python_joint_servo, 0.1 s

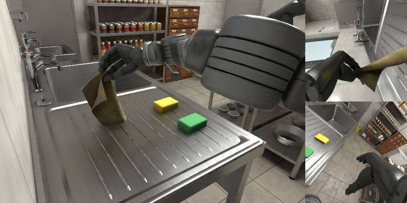R joints 127 17 -81 99 -93 98 -99, 437 8 1167, 0 0 -100, 100 0 0, 96, tips 15 -12 123, 21 106 124, 4 106 125, -13 107 122, -28 104 102. L joints -50 124 50 89 33 -65 32, 621 529 1084, 15 84 -52, -98 5 -21, 1, tips 15 -38 124, 21 -53 126, 4 -54 125, -13 -48 121, -27 -50 109. Torso joints 241. Camera 66 716 1281, 76 -48 -44, -53 -85 2
right.servo_j([2.225, 0.301, -1.417, 1.729, -1.627, 1.711, -1.723])
right.gripper.move(0.096)
right.move_thumb(0.015, -0.012, 0.123)
right.move_index(0.021, 0.106, 0.124)
right.move_middle(0.004, 0.106, 0.125)
right.move_ring(-0.013, 0.107, 0.122)
right.move_little(-0.028, 0.104, 0.102)
left.servo_j([-0.881, 2.166, 0.879, 1.548, 0.581, -1.140, 0.564])
left.gripper.move(0.001)
left.move_thumb(0.015, -0.038, 0.124)
left.move_index(0.021, -0.053, 0.126)
left.move_middle(0.004, -0.054, 0.125)
left.move_ring(-0.013, -0.048, 0.121)
left.move_little(-0.027, -0.050, 0.109)
torso.move(0.241)

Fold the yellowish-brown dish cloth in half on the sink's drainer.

right.servo_j([2.224, 0.301, -1.418, 1.729, -1.627, 1.711, -1.724])
left.servo_j([-0.809, 1.979, 0.859, 1.720, 0.625, -1.124, 0.534])
left.gripper.move(0.000)
left.move_thumb(0.015, -0.039, 0.124)
left.move_index(0.021, -0.053, 0.125)
